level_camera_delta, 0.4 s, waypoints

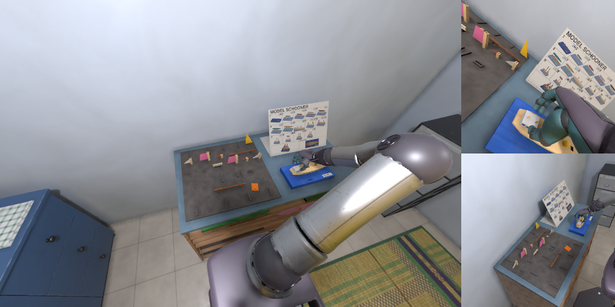R 372 695 539, -2 100 3, -27 -3 96, 32, tips 15 23 124, 24 69 126, 7 70 126, -10 40 66, -21 39 59. Base. Head -16 47. Camera 812, 0 74 67, 100 0 0

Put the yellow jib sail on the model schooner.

R458473547501500500485t499506500i500493500m500492499r500500500l500500499
